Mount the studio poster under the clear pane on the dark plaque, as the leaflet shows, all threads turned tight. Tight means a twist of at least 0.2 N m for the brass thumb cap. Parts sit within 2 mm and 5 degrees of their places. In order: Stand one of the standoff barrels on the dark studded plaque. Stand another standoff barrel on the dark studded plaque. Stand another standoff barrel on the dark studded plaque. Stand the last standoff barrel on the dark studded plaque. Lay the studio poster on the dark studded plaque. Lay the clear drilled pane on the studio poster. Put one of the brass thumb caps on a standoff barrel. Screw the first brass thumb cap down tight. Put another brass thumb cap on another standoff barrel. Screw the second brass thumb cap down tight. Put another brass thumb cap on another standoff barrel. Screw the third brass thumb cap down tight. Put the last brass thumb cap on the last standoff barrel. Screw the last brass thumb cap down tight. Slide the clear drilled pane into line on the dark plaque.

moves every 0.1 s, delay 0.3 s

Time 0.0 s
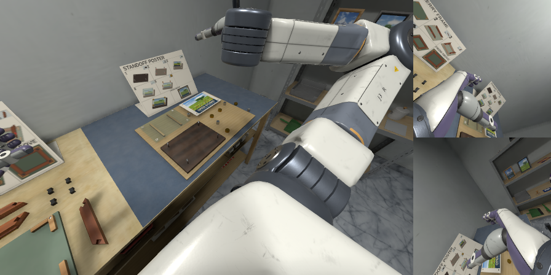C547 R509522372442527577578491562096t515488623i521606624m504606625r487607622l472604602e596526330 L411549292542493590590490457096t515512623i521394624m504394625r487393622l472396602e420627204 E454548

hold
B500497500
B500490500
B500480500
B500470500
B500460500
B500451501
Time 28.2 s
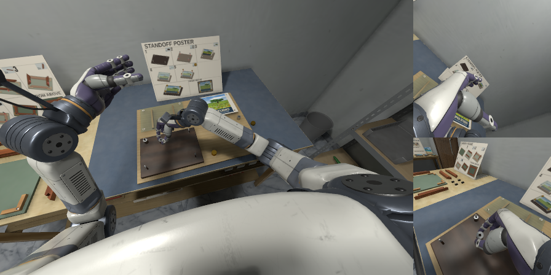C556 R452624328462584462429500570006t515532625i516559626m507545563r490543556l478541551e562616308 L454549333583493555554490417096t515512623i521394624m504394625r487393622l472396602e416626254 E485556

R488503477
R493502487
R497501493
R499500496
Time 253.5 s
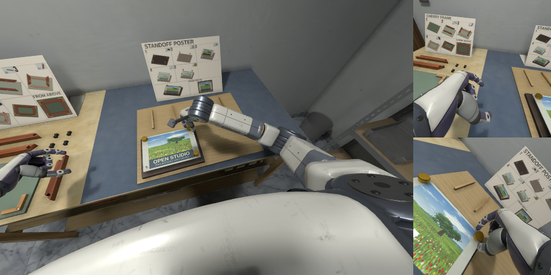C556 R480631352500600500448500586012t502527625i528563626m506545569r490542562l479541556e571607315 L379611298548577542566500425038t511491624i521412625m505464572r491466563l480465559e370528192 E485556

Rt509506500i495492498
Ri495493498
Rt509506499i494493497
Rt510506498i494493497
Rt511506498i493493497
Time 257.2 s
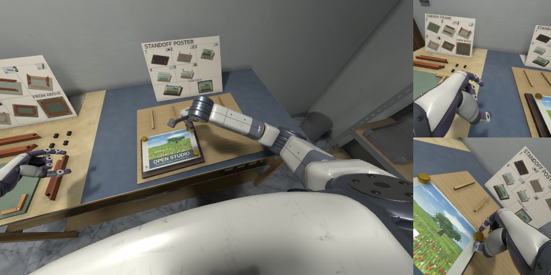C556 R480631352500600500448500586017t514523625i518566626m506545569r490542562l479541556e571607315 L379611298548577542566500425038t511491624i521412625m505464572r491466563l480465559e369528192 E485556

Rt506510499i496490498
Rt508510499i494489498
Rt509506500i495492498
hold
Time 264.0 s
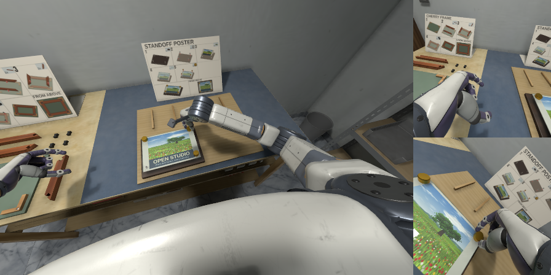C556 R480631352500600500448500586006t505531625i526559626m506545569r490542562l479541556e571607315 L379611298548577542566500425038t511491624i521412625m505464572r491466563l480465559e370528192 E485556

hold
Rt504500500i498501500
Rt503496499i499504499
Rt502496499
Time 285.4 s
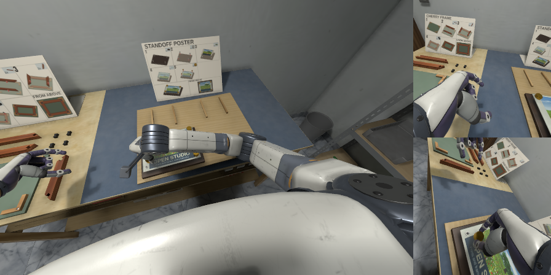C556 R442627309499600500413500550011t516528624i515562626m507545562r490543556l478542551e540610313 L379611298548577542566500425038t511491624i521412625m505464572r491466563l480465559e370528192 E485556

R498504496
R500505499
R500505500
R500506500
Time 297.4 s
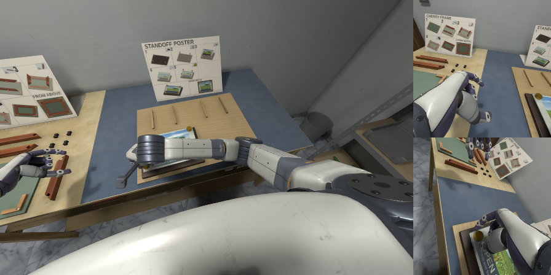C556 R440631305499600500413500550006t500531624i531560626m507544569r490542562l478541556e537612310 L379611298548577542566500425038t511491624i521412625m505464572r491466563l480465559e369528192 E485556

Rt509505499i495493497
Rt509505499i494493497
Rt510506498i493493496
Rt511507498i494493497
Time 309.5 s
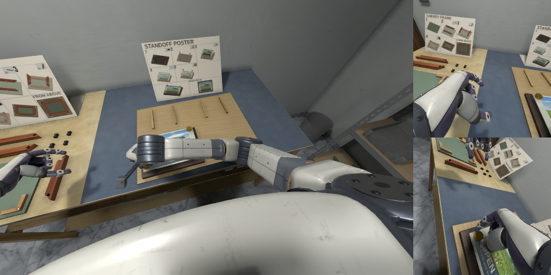C556 R439631305499600500413500550003t503533625i528558626m507544569r490542562l478541556e537612310 L379611298548577542566500425038t511491624i521412625m505464572r491466563l480465559e370528192 E485556

Rt511508498i494491497
Rt510509497i495490497
Rt508510497
Rt503499499i498501499
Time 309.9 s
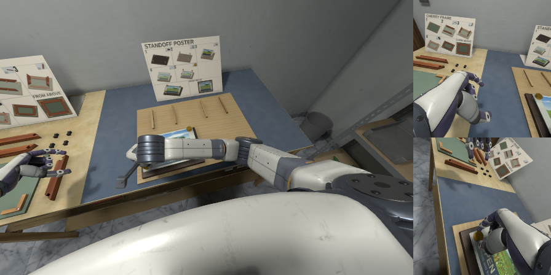C556 R440631305499600500413500550009t508529625i522562627m507544569r490542562l478541556e537612310 L379611298548577542566500425038t511491624i521412625m505464572r491466563l480465559e370528192 E485556

Rt501496500i499504500
Rt500496500i501504500
Rt496498500i505502500
Rt489501500i510499500
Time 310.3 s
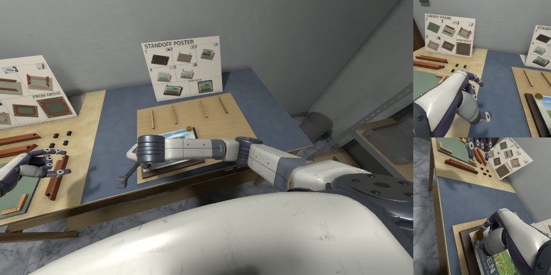C556 R440631305499600500413500550011t516527625i515563626m507544569r490542562l478541556e537612310 L379611298548577542566500425038t511491624i521412625m505464572r491466563l480465559e370528192 E485556

Rt485505500i514495500
Rt487507500i512494500
Rt495508499i505492499
Rt503510499i498491498
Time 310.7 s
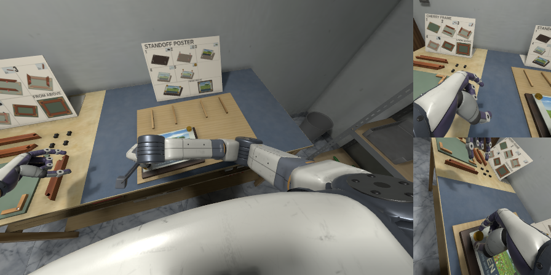C556 R440631305499600500413500550016t512524625i520566626m507544569r490542562l478541556e537612310 L379611298548577542566500425038t511491624i521412625m505464572r491466563l480465559e369528192 E485556

Rt508511499i494489497
Rt509507500i494492498
hold
Rt509505499i495493498
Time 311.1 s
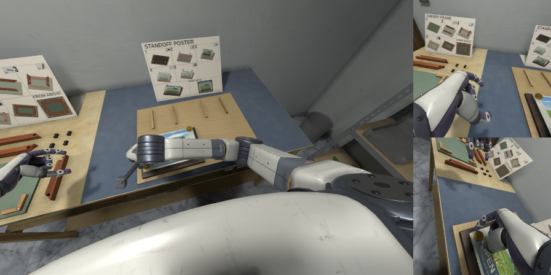C556 R440631305499600500413500550004t501533624i530558626m507544569r490542562l478541556e537612310 L379611298548577542566500425038t511491624i521412625m505464572r491466563l480465559e369528192 E485556

Rt509506498i494493497
Rt510506498i493493497
Rt511507498i493492497
Rt511508498i494492497
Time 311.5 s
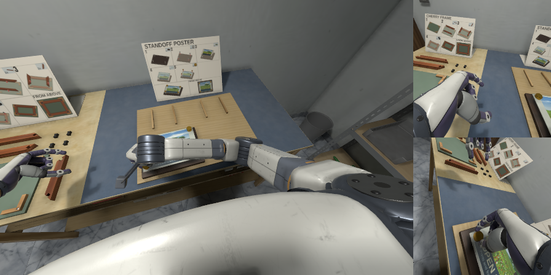C556 R439631305499600500413500550004t504533625i528559626m507544569r490542562l478541556e537612310 L379611298548577542566500425038t511491624i521412625m505464572r491466563l480465559e369528192 E485556

Rt511509498i495491497
Rt509510497
Rt504500499i497500499
Rt502497499i499503499
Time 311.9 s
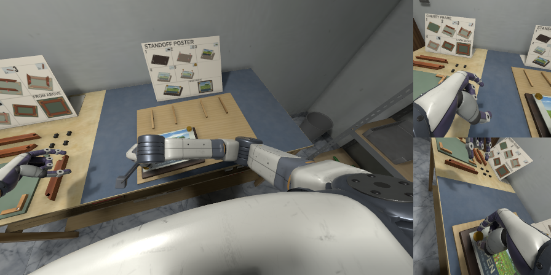C556 R439631305499600500413500550010t509529625i520562627m507544569r490542562l478541556e537612310 L379611298548577542566500425038t511491624i521412625m505464572r491466563l480465559e370528192 E485556

R500500500t501496500i499504500
Rt498497500i502503500
Rt491499500i508500500
Rt486504500i513496500
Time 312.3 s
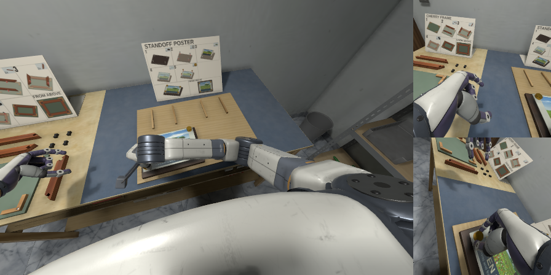C556 R440631305499600500413500550013t515526624i515564626m507544569r490542562l478541556e537612310 L379611298548577542566500425038t511491624i521412625m505464572r491466563l480465559e370528192 E485556

Rt486507500i514494500
Rt492508500i508493500
Rt500509500i500492499
Rt506510499i494489498
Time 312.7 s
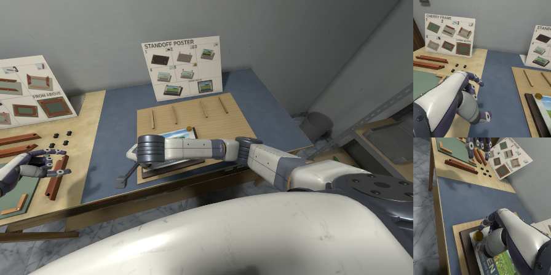C556 R440631305499600500413500550016t508524624i523566626m507544569r490542562l478541556e537612310 L379611298548577542566500425038t511491624i521412625m505464572r491466563l480465559e369528192 E485556

Rt508510499i494489497
Rt508506500i495492498
Rt509505499
Rt509505499i494493497
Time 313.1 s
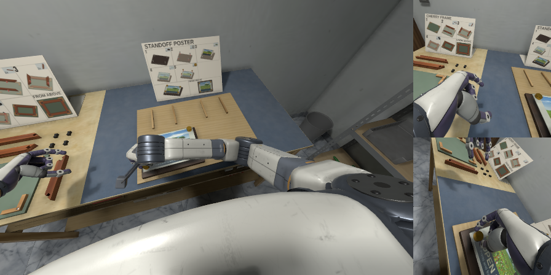C556 R439631305499600500413500550003t502533625i529558626m507544569r490542562l478541556e537612310 L379611298548577542566500425038t511491624i521412625m505464572r491466563l480465559e369528192 E485556

Rt510506498i494493497
Rt510506498i493493497
Rt511507498i494492497
Rt511509498i494491497
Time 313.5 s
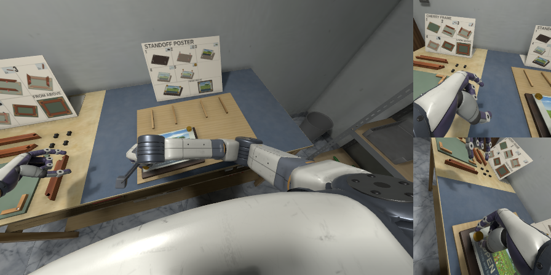C556 R439631305499600500413500550005t504532625i527559627m507544569r490542562l478541556e537612310 L379611298548577542566500425038t511491624i521412625m505464572r491466563l480465559e370528192 E485556

Rt510510498
Rt508510497
Rt503498499i498502499
Rt502496499i499504499
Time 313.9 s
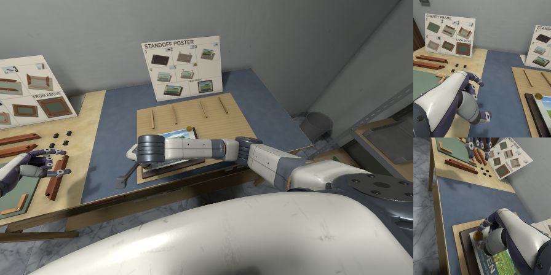C556 R440631305499600500413500550010t511528625i519562627m507544569r490542562l478541556e537612310 L379611298548577542566500425038t511491624i521412625m505464572r491466563l480465559e370528192 E485556

Rt500496500i500504500
Rt495498500i506502500
R500500500t488502500i511498500
Rt485506500i514495500
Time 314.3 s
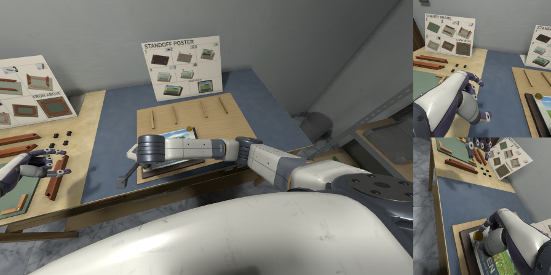C556 R440631305499600500413500550014t515526624i515565626m507544569r490542562l478541556e537612310 L379611298548577542566500425038t511491624i521412625m505464572r491466563l480465559e370528192 E485556

Rt489508500i510493500
Rt497508500i504492500
Rt505510499i497490498
Rt508511499i494489497
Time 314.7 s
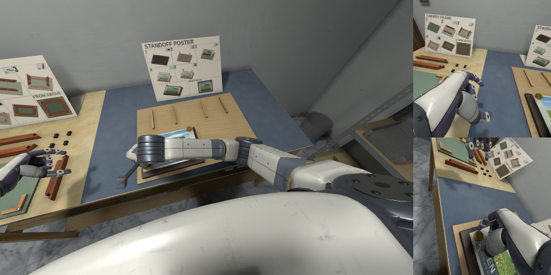C556 R439631305499600500413500550014t505526624i526565626m507544569r490542562l478541556e537612310 L379611298548577542566500425038t511491624i521412625m505464572r491466563l480465559e369528192 E485556

Rt508507500i494492498
Rt509505500i495493498
Rt509505499i495493497
Rt509506499i494493497
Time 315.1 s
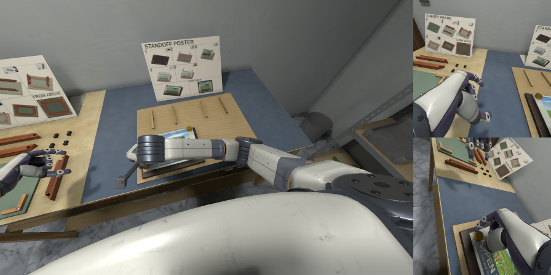C556 R440631305499600500413500550002t502534624i529557626m507544569r490542562l478541556e537612310 L379611298548577542566500425038t511491624i521412625m505464572r491466563l480465559e369528192 E485556

Rt510506498i493493497
Rt511507498i493493497
Rt511508497i494492497
Rt510509497i496491497
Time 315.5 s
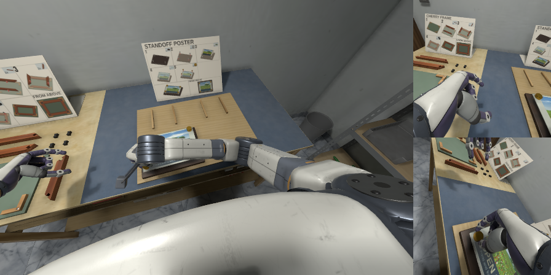C556 R439631305499600500413500550006t505531625i526559626m507544569r490542562l478541556e537612310 L379611298548577542566500425038t511491624i521412625m505464572r491466563l480465559e370528192 E485556

Rt508510497i497490497
Rt503500500i497501500
Rt501497500i498504500
Rt501496500i500504500
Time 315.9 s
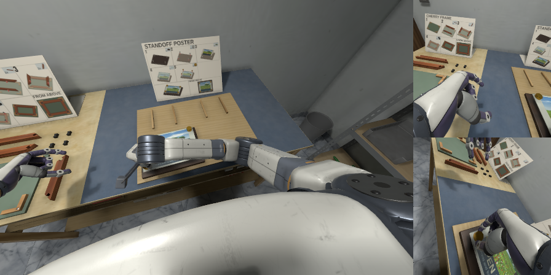C556 R440631305499600500413500550011t513528625i518562626m507544569r490542562l478541556e537612310 L379611298548577542566500425038t511491624i521412625m505464572r491466563l480465559e370528192 E485556

Rt497497499i504503499
Rt490500500i509500500
Rt485504500i513496500
Rt486507500i512493500
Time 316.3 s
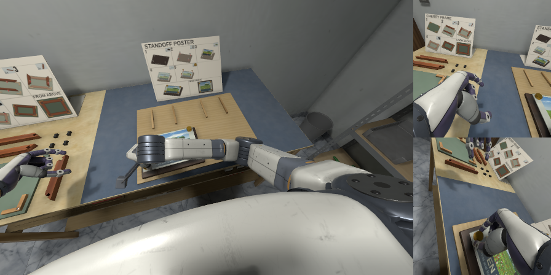C556 R440631305499600500413500550015t516525625i515566626m507544569r490542562l478541556e537612310 L379611298548577542566500425038t511491624i521412625m505464572r491466563l480465559e369528192 E485556

Rt494508499i507492499
Rt502510499i499491498
Rt508511499i495490498
Rt509507500i494492498
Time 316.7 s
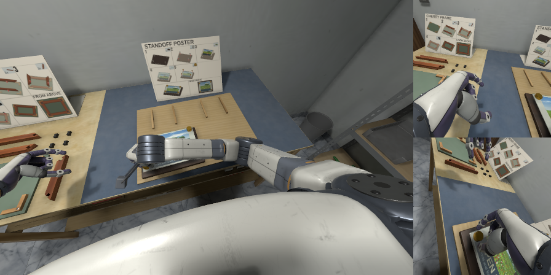C556 R440631305499600500413500550012t502527625i528563626m507544569r490542562l478541556e537612310 L379611298548577542566500425038t511491624i521412625m505464572r491466563l480465559e369528192 E485556

hold
Rt509506499i495493497
Rt509506499i495493497
Rt510506498i494493497
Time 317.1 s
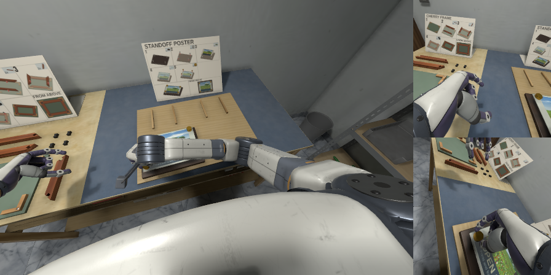C556 R439631305499600500413500550003t503533624i529558626m507544569r490542562l478541556e537612310 L379611298548577542566500425038t511491624i521412625m505464572r491466563l480465559e370528192 E485556

Rt510507498i493493497
Rt511508498i493492497
Rt510509498i494491497
Rt509510497
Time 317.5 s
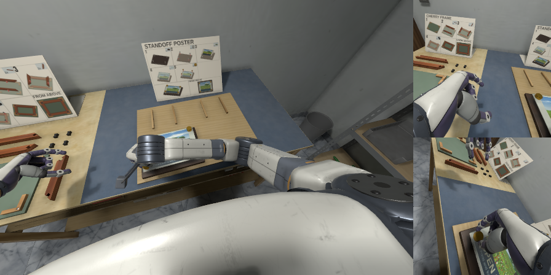C556 R439631305499600500413500550006t506531625i525560626m507544569r490542562l478541556e537612310 L379611298548577542566500425038t511491624i521412625m505464572r491466563l480465559e370528192 E485556

Rt504500499i497500499
Rt502498499i498502500
Rt501496500i499504500
Rt499497500i501503500
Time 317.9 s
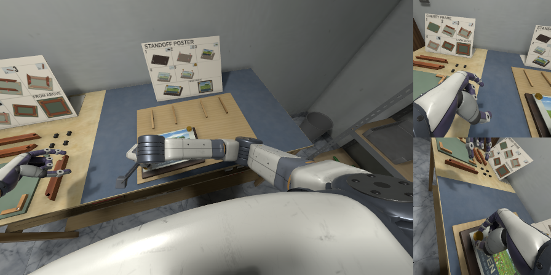C556 R440631305499600500413500550011t514528625i517563626m507544569r490542562l478541556e537612310 L379611298548577542566500425038t511491624i521412625m505464572r491466563l480465559e370528192 E485556

Rt493499500i507502500
Rt487503500i512498500
Rt485506500i514494500
Rt491508500i510493500
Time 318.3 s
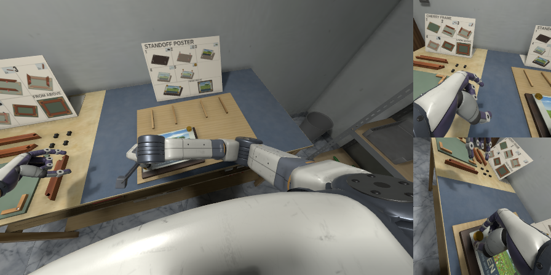C556 R440631305499600500413500550016t515524624i515566626m507544569r490542562l478541556e537612310 L379611298548577542566500425038t511491624i521412625m505464572r491466563l480465559e370528192 E485556

Rt499509500i502492499
Rt506510499i496490498
Rt508510499i494489497
Rt509506499i495492498
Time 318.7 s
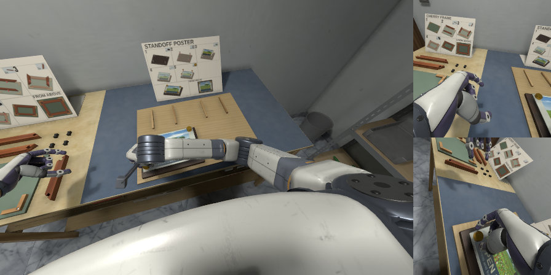C556 R440631305499600500413500550010t500529625i530562626m507544569r490542562l478541556e537612310 L379611298548577542566500425038t511491624i521412625m505464572r491466563l480465559e369528192 E485556

Ri495493498
Rt509505499i494493497
Rt510506499i494493497
Rt510506498i493493497
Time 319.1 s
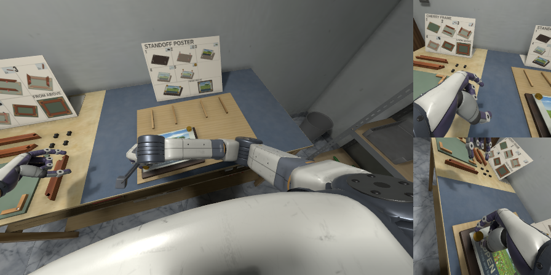C556 R439631305499600500413500550002t502534624i529558626m507544569r490542562l478541556e537612310 L379611298548577542566500425038t511491624i521412625m505464572r491466563l480465559e370528192 E485556

Rt511507498i494492497
Rt510509497i494492497
Rt509510497i495491497
Rt508510497
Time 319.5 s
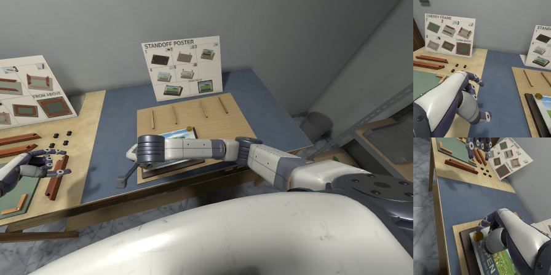C556 R439631305499600500413500550008t507530625i524561626m507544569r490542562l478541556e537612310 L379611298548577542566500425038t511491624i521412625m505464572r491466563l480465559e370528192 E485556

Rt503499500i498501500
Rt501496500i499504500
Ri500504500
Rt495498500i504503500
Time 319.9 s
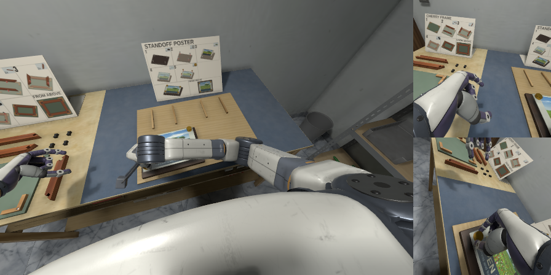C556 R440631305499600500413500550011t515528625i516563626m507544569r490542562l478541556e537612310 L379611298548577542566500425038t511491624i521412625m505464572r491466563l480465559e370528192 E485556

Rt489501500i510499500
Rt485505500i514495500
Rt487507499i512493499
Rt495508499i505492499
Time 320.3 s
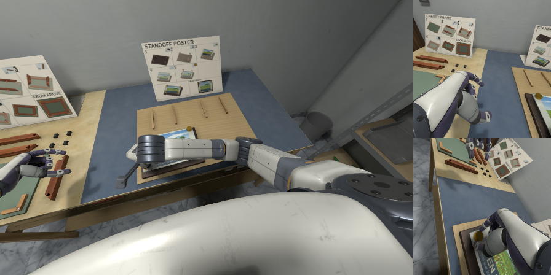C556 R439631305499600500413500550016t515524625i516567626m507544569r490542562l478541556e537612310 L379611298548577542566500425038t511491624i521412625m505464572r491466563l480465559e369528192 E485556

Rt503510499i498491498
Rt508511499i494489498
Rt509507500i494492498
hold
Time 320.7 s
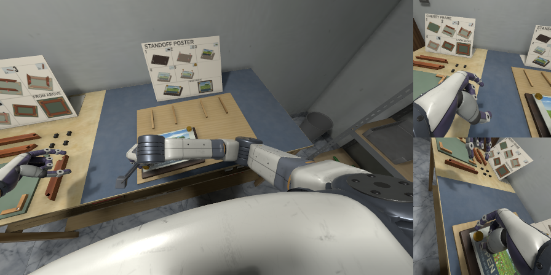C556 R440631305499600500413500550007t500530624i531560626m507544569r490542562l478541556e537612310 L379611298548577542566500425038t511491624i521412625m505464572r491466563l480465559e369528192 E485556

Rt509505499i495493497
Rt510506499i495493497
Rt511506499i494493497
Rt511506498i494492497
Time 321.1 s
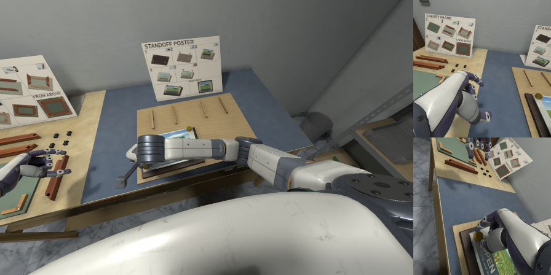C556 R439631305499600500413500550004t503533624i527559626m507544569r490542562l478541556e537612310 L379611298548577542566500425038t511491624i521412625m505464572r491466563l480465559e370528192 E485556

Rt511508498i494492497
Rt510509497i494491497
Rt509510497
Rt504500499i497500499
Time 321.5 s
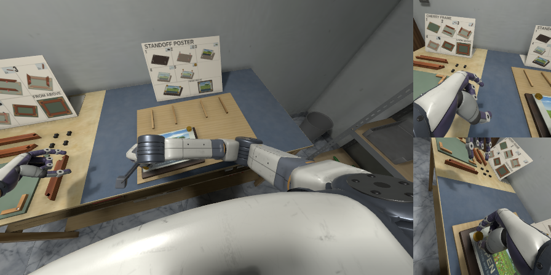C556 R439631305499600500413500550008t508530625i523562627m507544569r490542562l478541556e537612310 L379611298548577542566500425038t511491624i521412625m505464572r491466563l480465559e370528192 E485556

Rt502497500i499503500
Rt501496500i500504500
Rt498497500i503503500
Rt492499500i508501500
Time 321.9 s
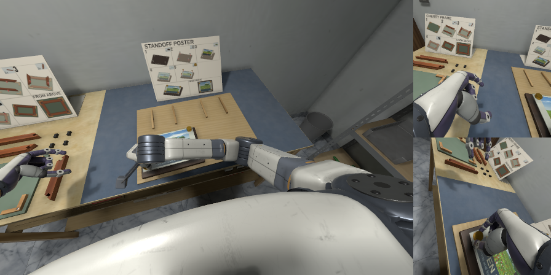C556 R440631305499600500413500550011t515527625i515563626m507544569r490542562l478541556e537612310 L379611298548577542566500425038t511491624i521412625m505464572r491466563l480465559e369528192 E485556

Rt486504500i513497500
Rt486507500i513494500
Rt492508500i508492500
Rt500509500i500491499
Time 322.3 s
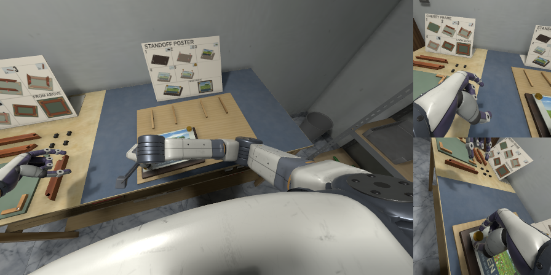C556 R440631305499600500413500550017t513524624i519567626m507544569r490542562l478541556e537612310 L379611298548577542566500425038t511491624i521412625m505464572r491466563l480465559e370528192 E485556

Rt506510499i495489498
Rt508510499i494489497
Rt509506499i495492497
Ri495493497
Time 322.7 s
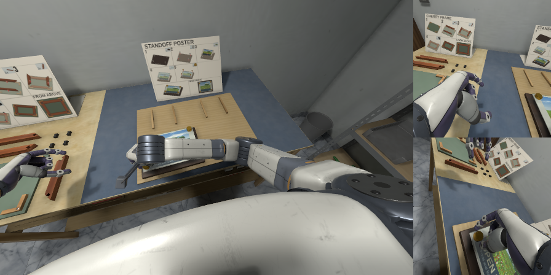C556 R439631305499600500413500550005t501532625i531559626m507544569r490542562l478541556e537612310 L379611298548577542566500425038t511491624i521412625m505464572r491466563l480465559e369528192 E485556

Rt509505499i494493497
Rt510506498i494493497
Rt511506498i493493497
Rt511507498i493492497
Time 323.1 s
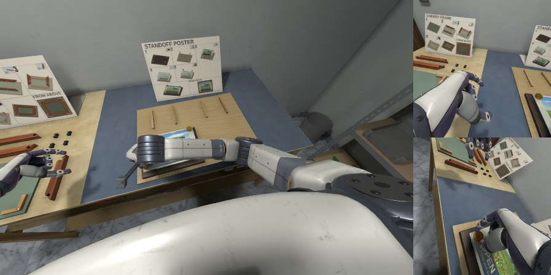C556 R439631305499600500413500550004t504532625i528559626m507544569r490542562l478541556e537612310 L379611298548577542566500425038t511491624i521412625m505464572r491466563l480465559e370528192 E485556

Rt511508498i494491497
Rt510510498i496490497
Rt508511497i498490497
Rt503499499i498502499
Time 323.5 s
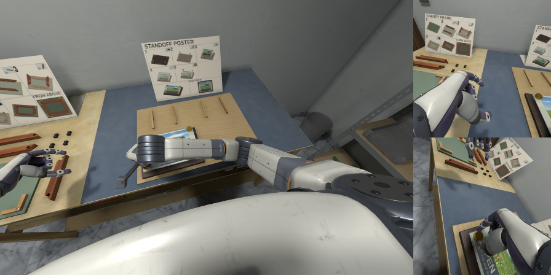C556 R439631305499600500413500550010t510528625i520562627m507544569r490542562l478541556e537612310 L379611298548577542566500425038t511491624i521412625m505464572r491466563l480465559e370528192 E485556

Rt501496499i499504499
Rt499496500i500504500
Rt494498500i505502500
Rt488502500i511498500
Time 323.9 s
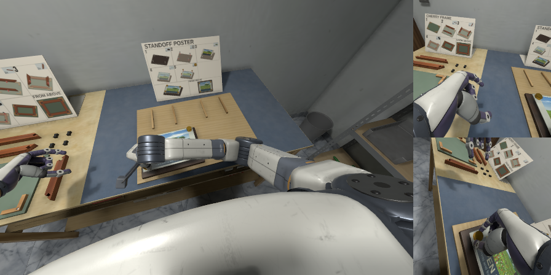C556 R440631305499600500413500550013t516527625i516564626m507544569r490542562l478541556e537612310 L379611298548577542566500425038t511491624i521412625m505464572r491466563l480465559e369528192 E485556

Rt485506500i514494500
Rt489508500i511493500
Rt497508500i504492500
Rt505510499i497490498
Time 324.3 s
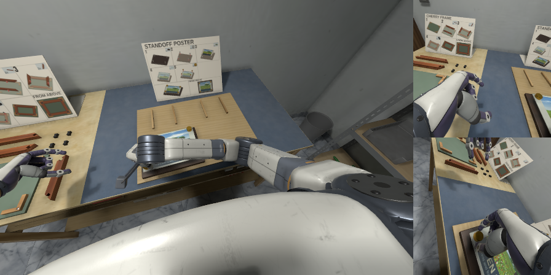C556 R440631305499600500413500550015t508525624i523566626m507544569r490542562l478541556e537612310 L379611298548577542566500425038t511491624i521412625m505464572r491466563l480465559e370528192 E485556

Rt508511499i493489497
Rt508506500i494492498
Rt508506500
Rt509506499i495493497
